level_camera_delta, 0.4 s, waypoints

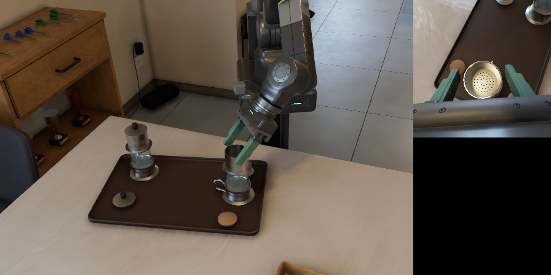R 13 670 905, -60 78 -18, -29 0 96, 72. Camera 822, -5 57 82, 100 8 0

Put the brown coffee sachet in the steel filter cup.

R495468484499527498497
